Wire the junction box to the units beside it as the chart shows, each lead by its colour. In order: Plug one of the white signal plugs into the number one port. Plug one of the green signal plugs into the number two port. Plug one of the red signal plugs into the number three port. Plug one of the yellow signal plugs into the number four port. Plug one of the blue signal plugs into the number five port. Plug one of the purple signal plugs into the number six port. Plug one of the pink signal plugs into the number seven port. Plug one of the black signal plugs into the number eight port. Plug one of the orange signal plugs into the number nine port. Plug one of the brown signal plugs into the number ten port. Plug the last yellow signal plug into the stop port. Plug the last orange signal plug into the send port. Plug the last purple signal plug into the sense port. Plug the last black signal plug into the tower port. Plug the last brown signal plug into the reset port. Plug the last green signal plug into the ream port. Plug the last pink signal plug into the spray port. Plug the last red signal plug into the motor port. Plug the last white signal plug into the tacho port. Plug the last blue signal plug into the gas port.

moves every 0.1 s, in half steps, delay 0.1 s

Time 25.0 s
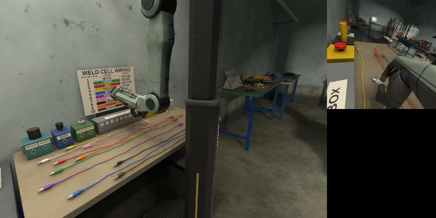C518 R453598513498594535599497515000t522541628i525567631m508554576r486551568e490549433

R424502406503460511500
R427502406502460513500
R429502402499460513500
R432502401498460515500
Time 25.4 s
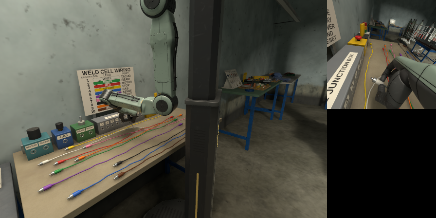C518 R436598492481592535590503543000t522541628i525567631m508554576r486551568e501549427

R433504400496460516500
R436502399495460518500
R440502395493462517500
R449502391491466516500
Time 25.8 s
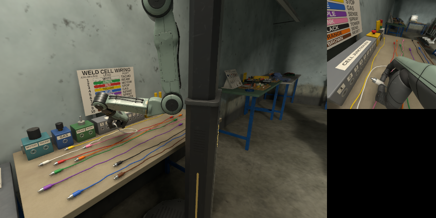C518 R421598469462589525573512567000t522541628i525567631m508554576r486551568e508548428

R467500389490472513500
R481500392492480509500
R487498414495488504500
R492498440
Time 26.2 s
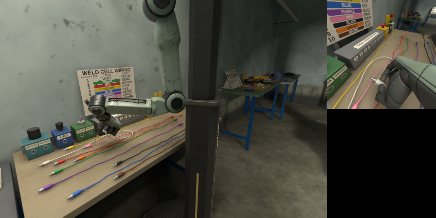C518 R414598445452586514559520578000t522541628i525567631m508554576r486551568e510548432

R494500469496498500500
hold
hold
hold
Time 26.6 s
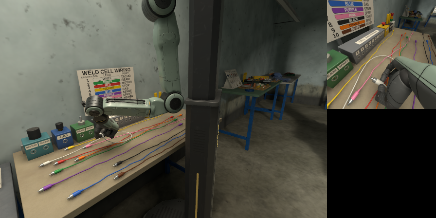C518 R414598440452587512558521579000t522541628i525567631m508554576r486551568e508548433

R500502525492502498500
R496504551485502494500
R496504560479504493500
R496504560476506493500
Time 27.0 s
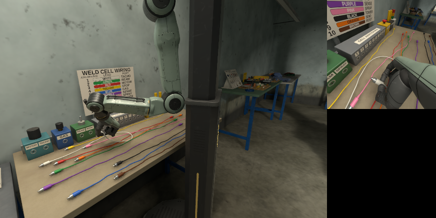C518 R413599447454589505559526576000t522541628i525567631m508554576r486551568e509548431

R497506558477506492500
R492508558477506492500
R488514562474508492500
R486518566473508491500
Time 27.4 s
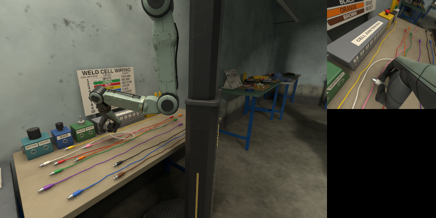C518 R412600459460591490565536567000t522541628i525567631m508554576r486551568e503549428

R483520562478506494500
R478524550488504498500
R481522533
R490510513
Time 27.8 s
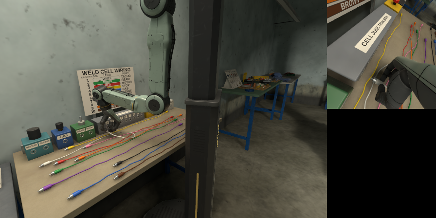C518 R408606471463590477569543559000t522541628i525567631m508554576r486551568e491549430

R499502502
hold
hold
hold
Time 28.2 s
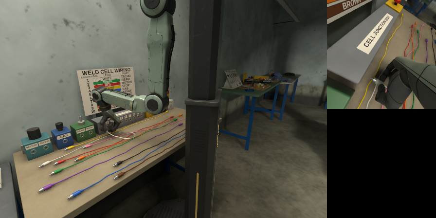C518 R407606472463590478569543559000t522541628i525567631m508554576r486551568e490549431

hold
R491498508503500499500
R483498518
R483500518
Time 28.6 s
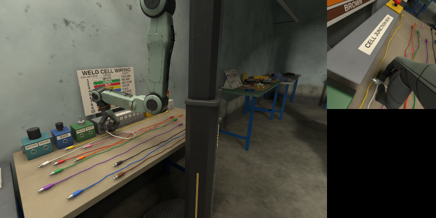C518 R406606473463590479569542559000t522541628i525567631m508554576r486551568e489549431

R488500514
R492500509
R493498508
R494498506
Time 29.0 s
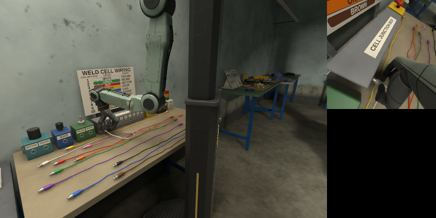C518 R403606476463591479569542559000t522541628i525567631m508554576r486551568e486549433

R494500506
R492500507
R491498508
hold
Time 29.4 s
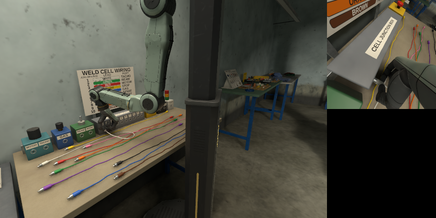C518 R403606476463591479569542559000t521542628i525568631m508554576r486551568e484548433

hold
hold
R490498510
R485498514
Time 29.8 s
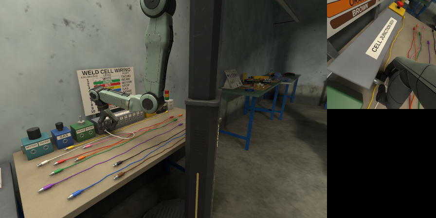C518 R403606477463591479569542559000t521542628i525568631m508554576r486551568e484548434

R482498515
R482498515
hold
hold
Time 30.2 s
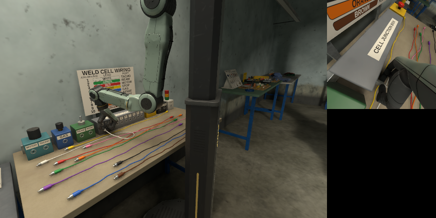C518 R401606478463591479569542559000t519542628i525568631m508554576r486551568e483548434

hold
hold
hold
hold
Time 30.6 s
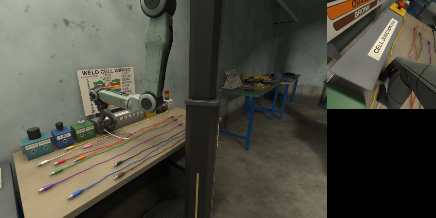C518 R401606478463591480569541559000t519542628i525568631m508554576r486551568e483548434

R493498505
R498498499
R500500496
R503500495
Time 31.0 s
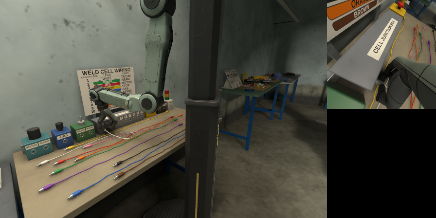C518 R402606478463591480569542559000t521542628i525568631m508554576r486551568e483548434

R503500495
hold
hold
hold
R501500498t501508496i501491495
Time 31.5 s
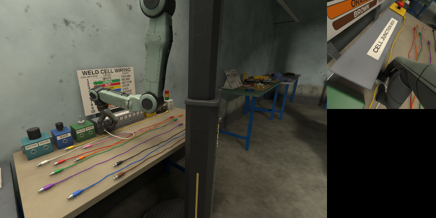C518 R402606477463590480569542559000t522542628i525568631m508554576r486551568e484548434

R500500500t500501500i500499500
Rt500499500i500501500
R500500500
Rt500499499i500500499
R501498503502500501500i500501500
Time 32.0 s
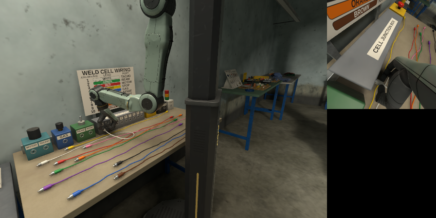C518 R402606477463591479569542559002t521540628i525569632m508554576r486551568e484548434

R515484511506500506500t501495500i500505499m500500501r500500501
R534468522511502509500t501491502i499511499m500499506r500498506
R560466544516508509500t501493501i499508499m500500507r500499506
R579472563518518508500t501498500i499504500m500500507r500499507
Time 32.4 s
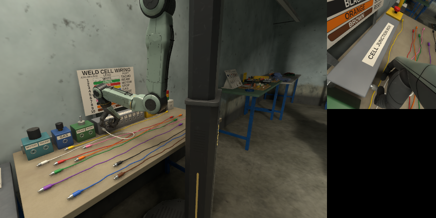C518 R407601481459590485568541561013t522533629i524577630m508553580r487549571e488549432

R589482574518526505500t500502499m500500507r500499506
R592490578516532500500t500502500m500499506r500499505
R596496573514536496500
R602498567511538493500r500500502
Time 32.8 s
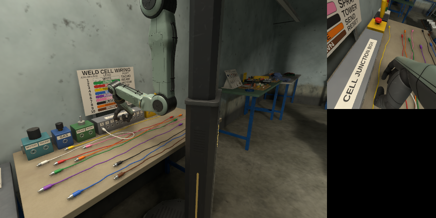C518 R426598499455589505578537551013t522534629i524579631m508552588r487548578e498549427

R609500560509538492500
R611500552509536489500
R615500545505538487500
R616502539503538486500m500500501
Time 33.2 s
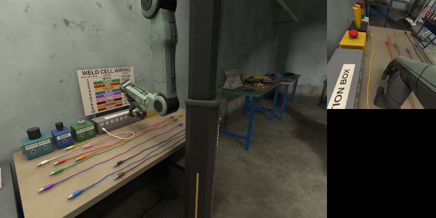C518 R451597512464591521591529529012t522534629i524579631m508552589r487548580e501549424

R617502532500538484500
R619502526498540483500
R618502519494542483500
R619504513489542482500
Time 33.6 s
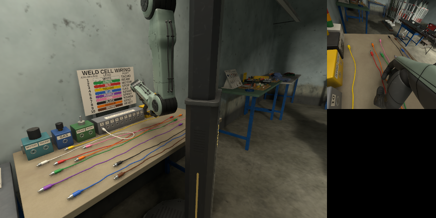C518 R477598519481594528598520501012t522534629i524579631m508552590r487548580e499549423

R618502507486542480500
R616504506483544481500
R608510520481540485500
R596516534482532487500
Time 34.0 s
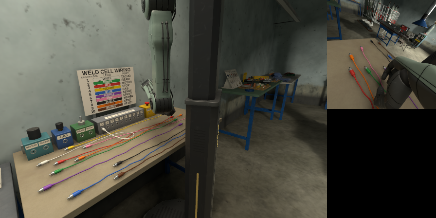C518 R504599521499598520595507469012t522534629i524579631m508552590r487548580e495549430

R568524539489518491500
R533530535496506495500
R512520519
hold
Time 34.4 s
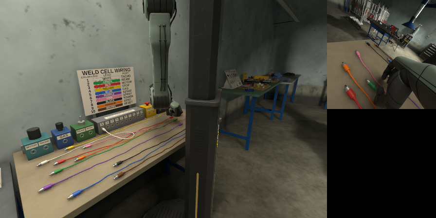C518 R516604529505599513591500458012t522534629i524579631m508552590r487548580e494548444

hold
hold
R505510512
R509520524
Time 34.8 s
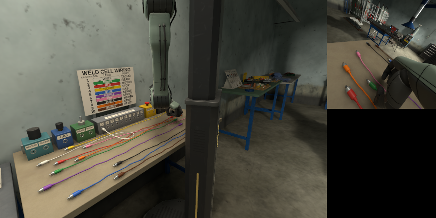C518 R517605529506599513591500459012t522534629i524579631m508552590r487548580e494548445

R509532521
R505538512
R502538504
R502530501
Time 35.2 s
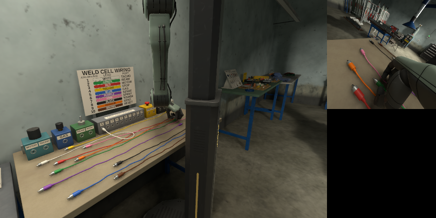C518 R518612533506599513591500458012t522534629i524579631m508552590r487548580e494547449

R500518500
hold
Ri499500501
hold
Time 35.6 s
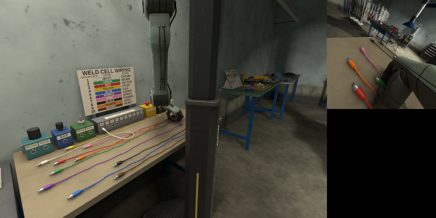C518 R518615533507599513591499458012t522534629i524579629m508552590r487548580e494547450

Rt500502500
Rt500505500i500501501
hold
hold
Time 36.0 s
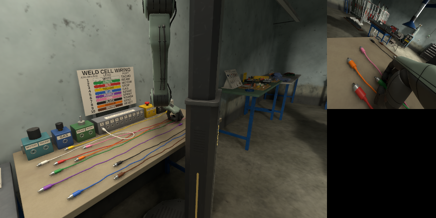C518 R518615533507599513591499458010t522536629i523579629m508552590r487548580e494547450

hold
Ri500501501
Rt500497500
Rt500501498i500497499m500500498r500500498
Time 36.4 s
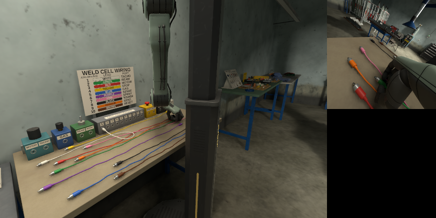C518 R518615533507599513591499458008t522538629i523580629m508552590r487548580e494547450

Rt500498500i500500501m499500500r500500499
Rt500502501i500497502r500500501
Rt500503501i499502502m500500501r500500501
hold
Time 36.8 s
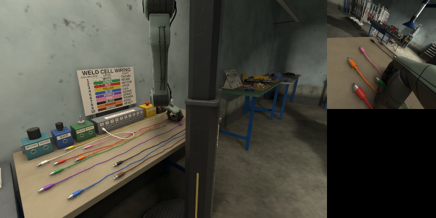C518 R518615533507599513591499458008t522538629i523579630m507552589r487548580e494547450

hold
hold
Rt500496500i500501501
Rt501503498i501495499m500500498r500500498
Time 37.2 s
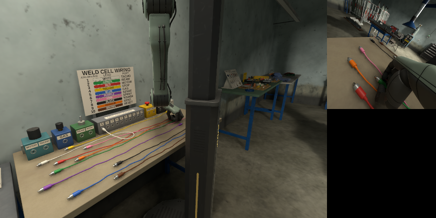C518 R518615533507599513591499458007t522540629i523580629m508552590r487548580e494547450

Rt501509494i502489496m500499496r500500496
Rt502514493i503486495
Rt499495502i499504502m500500502r500500502
Rt500497502i499500502m500501502r500500502
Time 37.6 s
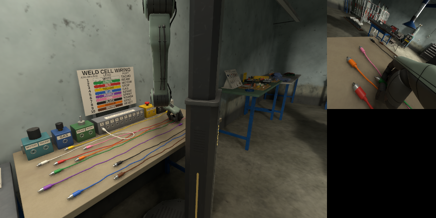C518 R518615533507599513591499458000t523544625i525573627m508551586r487548576e494547450

Rt501504499i500494500m500501499r500501499
Rt502513494i502487496m500500496r500500496
Rt501514494i502487496m500500496
Rt501513494i502487495m500500496r500500497
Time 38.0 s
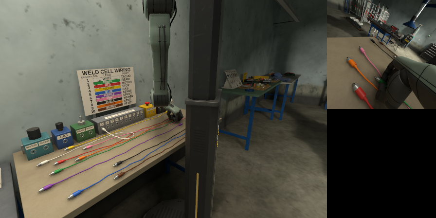C518 R519615533507599513591500458000t523544626i524572628m508552585r487549575e494547450

Rm500500496r500500497
Rt502513494m500500496r500501497
Ri503486495m500500496r500501497
hold
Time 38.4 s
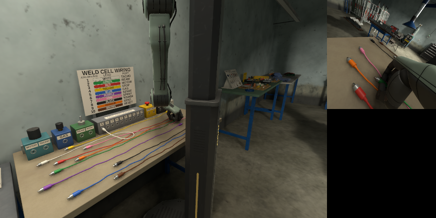C518 R519615533507599513591499458000t523545627i524572628m508552580r487549572e494547450

Rt502513493m500501497r500501497
R499506502
R495486501505498499500t502514493i501486493m500501498r500501498
R483460497512498495500
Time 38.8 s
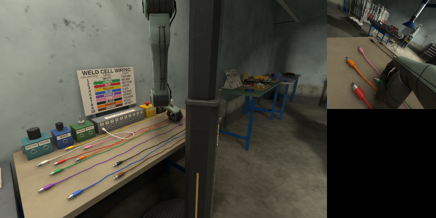C518 R518614533507599514591499458000t523545627i526571629m508553577r486550569e494547449

R452440484514490499500
R417436469512480502500
R395452458507470508500
R387472456501462514500
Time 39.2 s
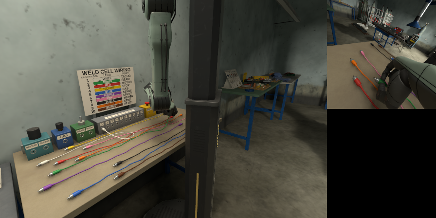C518 R505602529505597524595503468000t522545627i525571630m508554576r486551568e493549439

R386484454497458517500
R384492450496456519500
R384496445494454519500
R385498444492454518500
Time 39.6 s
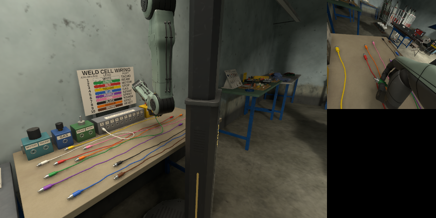C518 R479599518487597521599514499000t522545627i525571630m508554576r486551568e497549428

R386502442490456517500
R387504440489456519500
R388504438487454518500
R390506435487456515500
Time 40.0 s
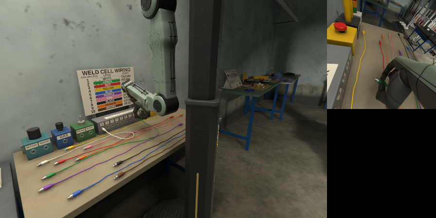C518 R453599504471595507592526530000t522545627i525571630m508554576r486551568e500549424

R389508432485456514500
R391510433485458514500
R392514434487464511500
R393520437489474507500
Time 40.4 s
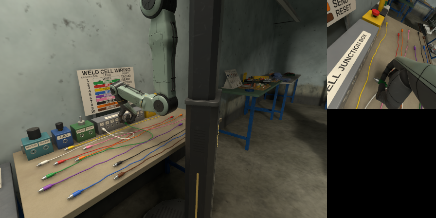C518 R429601488463592488576537554000t522545627i525571630m508554576r486551568e500549426

R411524454492486507500
R435524477494494503500
R464516491
hold
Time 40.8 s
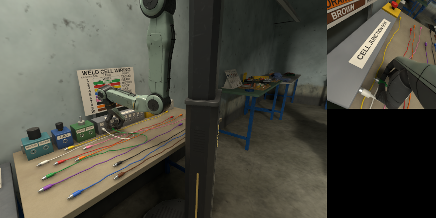C518 R412606480463591480570541559000t522545627i525571630m508554576r486551568e492549431

R500500500
hold
hold
R493500508502498501500
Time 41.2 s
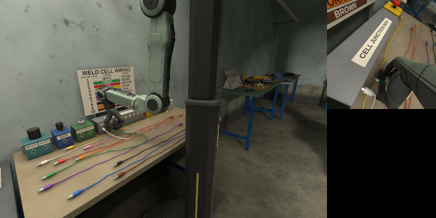C518 R411606479463590480569542559000t522545627i525571630m508554576r486551568e491549431

R487498515501494503500
R487498515
R488500514
R488500509502500501500
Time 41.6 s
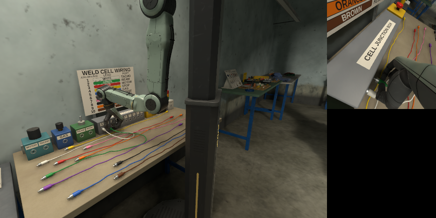C518 R408606483462590479567543561000t522545627i525571630m508554576r486551568e488549433

R492498507
R495498504
R494500506
R492500507
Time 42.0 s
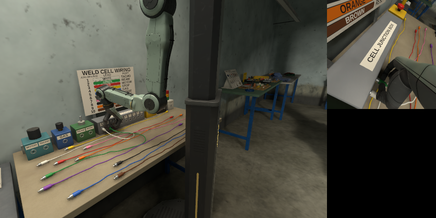C518 R407606483462590479567542561000t522545627i525571630m508554576r486551568e487549433

R491498508
hold
hold
R490498510
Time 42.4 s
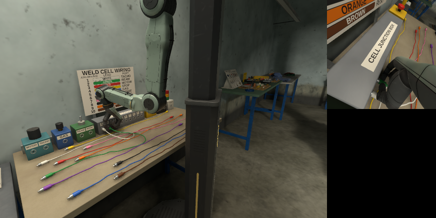C518 R407606484462590479567542561000t521545627i525572630m508554576r486551568e486549434

R485498514
R482498515
R482498515
R487498511
